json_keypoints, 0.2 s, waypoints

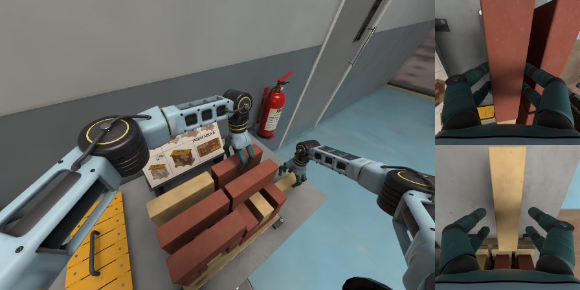R 521 -407 124, 0 0 -100, -87 -49 0, 67, tips 18 -42 131, 19 41 131, -19 41 131, -19 -41 131. L 472 -110 355, -18 -10 -98, -85 -49 21, 44, tips 19 28 130, 19 -33 131, -19 -33 131, -19 27 130. Base. Camera 139 -9 780, 70 -5 -71, -7 -100 0
{"right": {"points": [521.5, -407.1, 243.9, 559.0, -385.7, 123.9, 483.7, -428.2, 123.9], "thumb": [18.2, -41.6, 130.6], "index": [18.6, 41.1, 130.9], "middle": [-18.6, 41.0, 130.8], "ring": [-18.6, -40.8, 130.8]}, "left": {"points": [493.4, -98.5, 472.4, 444.5, -125.9, 361.5, 498.9, -94.7, 348.3], "thumb": [19.1, 27.5, 129.7], "index": [18.6, -32.8, 131.0], "middle": [-18.6, -32.9, 131.1], "ring": [-18.6, 27.3, 130.4]}, "base": [0.0, 0.0, 0.000]}

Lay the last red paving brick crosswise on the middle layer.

{"right": {"points": [520.8, -406.8, 244.6, 558.5, -385.5, 124.6, 483.0, -428.2, 124.6], "thumb": [18.2, -42.1, 130.5], "index": [18.6, 41.4, 131.0], "middle": [-18.6, 41.2, 130.8], "ring": [-18.6, -41.2, 130.8]}, "left": {"points": [488.6, -97.7, 476.0, 447.9, -120.4, 362.7, 489.8, -96.4, 353.6], "thumb": [18.9, 2.1, 120.0], "index": [18.6, 13.2, 108.9], "middle": [-18.6, 13.0, 109.0], "ring": [-18.6, -12.1, 111.2]}}
